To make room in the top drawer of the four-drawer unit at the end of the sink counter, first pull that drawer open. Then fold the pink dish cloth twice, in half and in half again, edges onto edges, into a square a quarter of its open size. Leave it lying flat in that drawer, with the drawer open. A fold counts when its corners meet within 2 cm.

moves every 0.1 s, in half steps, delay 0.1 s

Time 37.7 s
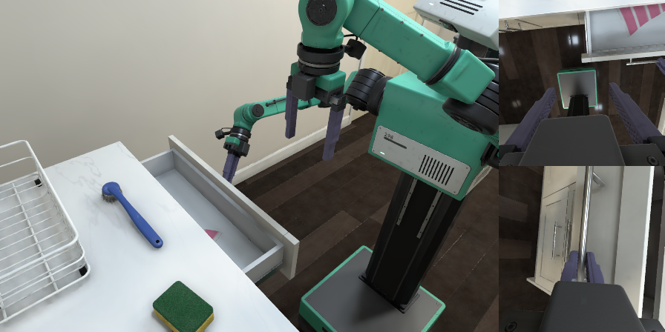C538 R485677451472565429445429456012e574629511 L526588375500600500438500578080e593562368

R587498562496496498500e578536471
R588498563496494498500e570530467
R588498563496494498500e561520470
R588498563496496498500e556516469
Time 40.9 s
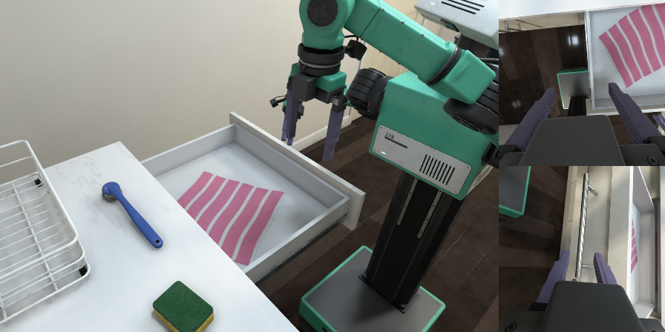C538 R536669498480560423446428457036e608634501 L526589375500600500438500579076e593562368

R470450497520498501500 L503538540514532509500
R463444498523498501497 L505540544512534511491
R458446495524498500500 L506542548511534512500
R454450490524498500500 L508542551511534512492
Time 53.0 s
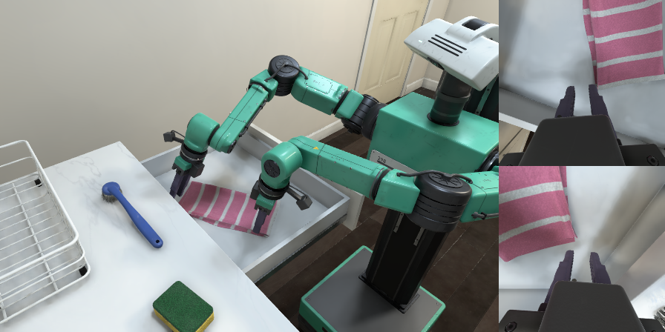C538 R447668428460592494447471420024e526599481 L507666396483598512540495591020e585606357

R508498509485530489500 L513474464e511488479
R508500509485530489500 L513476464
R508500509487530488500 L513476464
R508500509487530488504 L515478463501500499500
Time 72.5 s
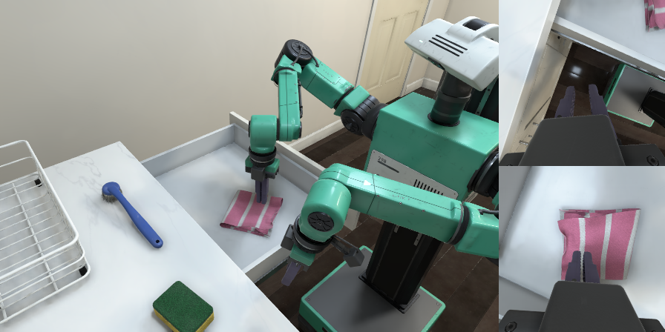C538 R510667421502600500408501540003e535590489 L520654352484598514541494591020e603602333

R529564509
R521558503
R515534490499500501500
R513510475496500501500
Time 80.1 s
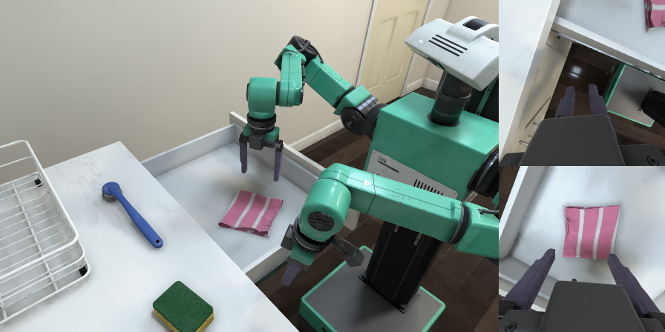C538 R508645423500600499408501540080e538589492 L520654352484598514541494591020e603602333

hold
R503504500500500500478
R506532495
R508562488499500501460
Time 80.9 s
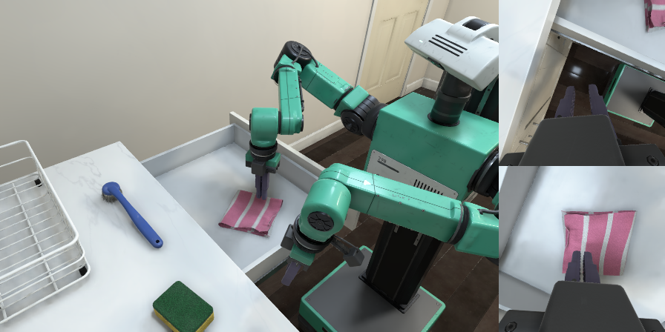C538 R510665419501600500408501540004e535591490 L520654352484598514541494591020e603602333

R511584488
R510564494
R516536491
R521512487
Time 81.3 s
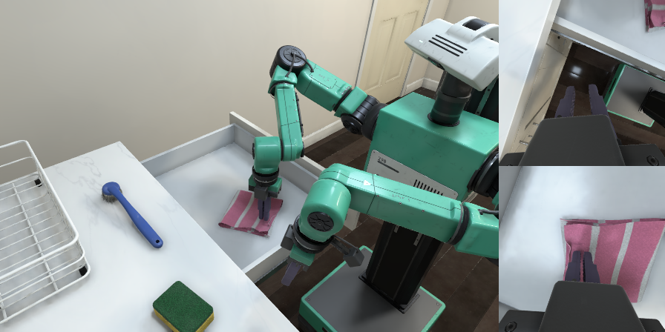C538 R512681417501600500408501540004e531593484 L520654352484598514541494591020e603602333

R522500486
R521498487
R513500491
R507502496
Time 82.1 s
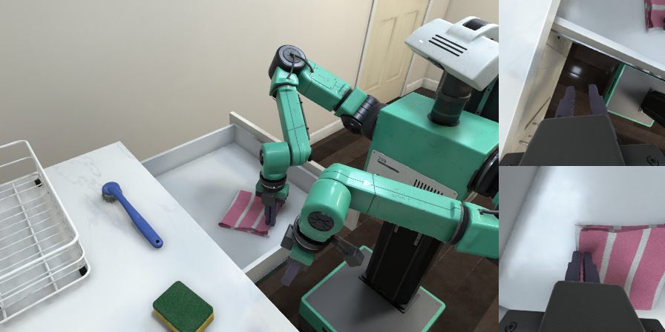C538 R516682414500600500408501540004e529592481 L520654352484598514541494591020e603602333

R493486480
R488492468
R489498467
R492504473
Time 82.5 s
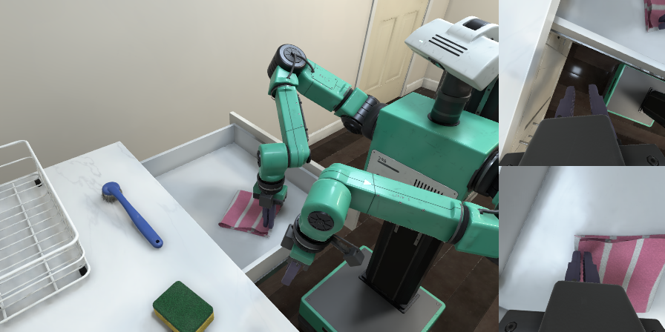C538 R514681409500600500408500540004e529590477 L520654352484598514541494591020e603602333

R497508484
R500510494
hold
R501498499
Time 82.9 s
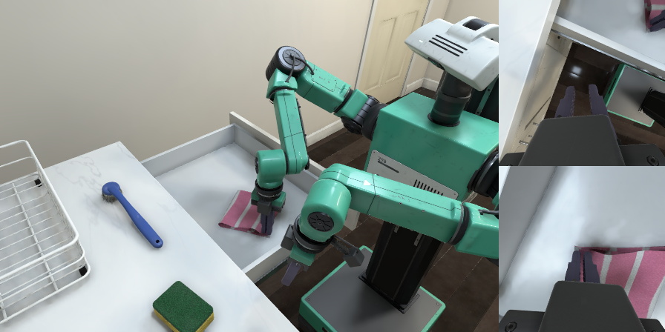C538 R513683406501600500408501540004e527589472 L520654352484598514541494591020e603602333

R501486499
R501472501500500500518
R503448503
R501424507501500501540
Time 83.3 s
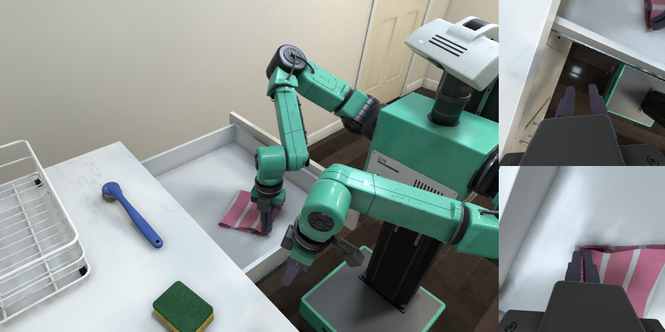C538 R513679406501600500408501540006e528589473 L520654352484598514541494591020e603602333

R497410524
R492406539500500500521
R489406550
R488408553501500499515
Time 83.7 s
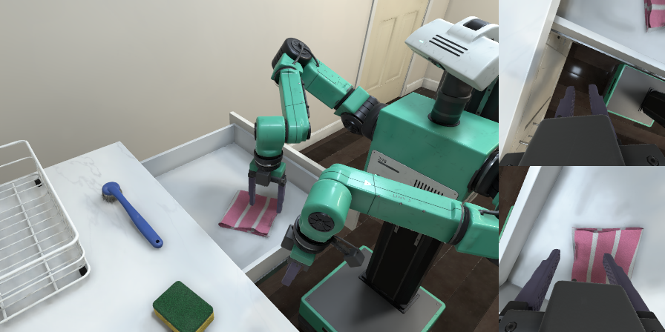C538 R511660412500600499408500540065e532587481 L520654352484598514541494591020e603602333

R490418549
R492432542
R496458525
hold
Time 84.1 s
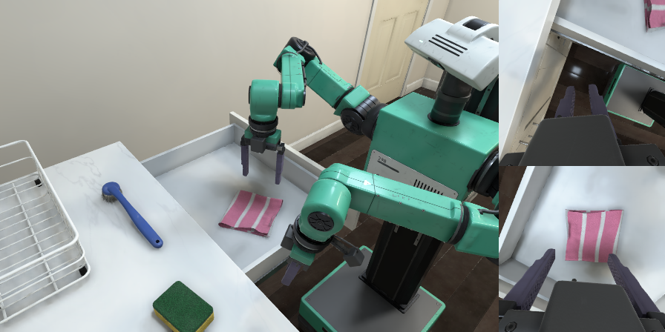C538 R509644421500600499408501540080e537589490 L520654352484598514541494591020e603602333

R501496501
hold
hold
hold
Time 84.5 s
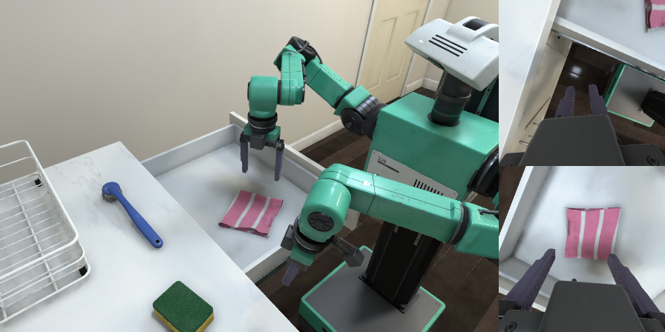C538 R509643422501600500408501540080e537589491 L520654352484598514541494591020e603602333

hold
hold
hold
hold
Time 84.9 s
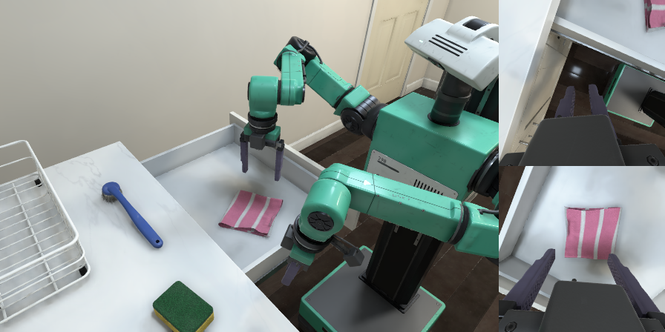C538 R509643422500600500408501540080e537589491 L520654352484598514541494591020e603602333

hold
hold
hold
hold
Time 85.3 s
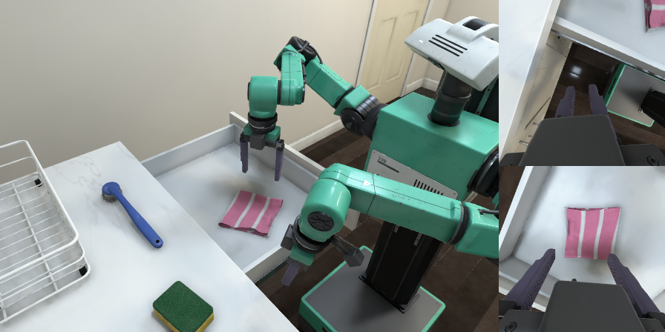C538 R509643422501600500408501540080e537589491 L520654352484598514541494591020e603602333

done
